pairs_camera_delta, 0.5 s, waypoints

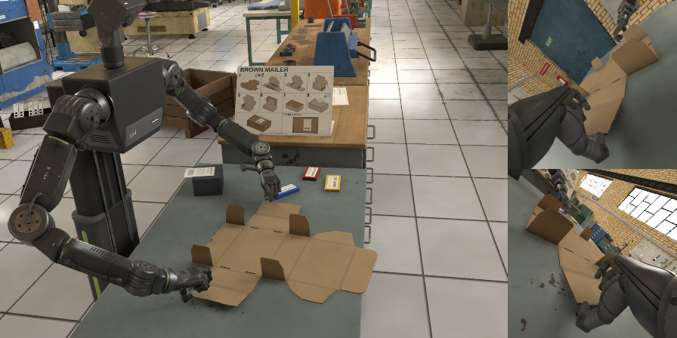R -144 333 1362, 38 73 57, 76 -60 26, 30, tips 14 10 91, 13 68 91, 5 37 63, -8 34 56, -18 33 50. L 55 118 1784, 14 99 7, -17 -4 98, 29, tips 15 -10 91, 13 -67 92, 5 -37 62, -8 -33 55, -18 -33 50. Base. Camera 900, -6 -90 -43

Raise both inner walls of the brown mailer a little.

R: position x=+46 y=+21 z=-12 rotation rx=+0.2 ry=+0.4 rz=+0.2 grip=-1 thumb thumb_x=-1 thumb_y=+0 thumb_z=-1 index index_x=+0 index_y=+0 index_z=+0 middle middle_x=+0 middle_y=+0 middle_z=-1 ring ring_x=+0 ring_y=-1 ring_z=-1 little little_x=+0 little_y=+0 little_z=+0 | L: position x=+46 y=+21 z=-11 rotation rx=-0.4 ry=-0.2 rz=-0.2 grip=-1 thumb thumb_x=-2 thumb_y=+0 thumb_z=-1 index index_x=+0 index_y=+0 index_z=+0 middle middle_x=+0 middle_y=+0 middle_z=+0 ring ring_x=+0 ring_y=+0 ring_z=+0 little little_x=+0 little_y=+0 little_z=-1 | base forward=+0 left=+0 turn_left=+0.0
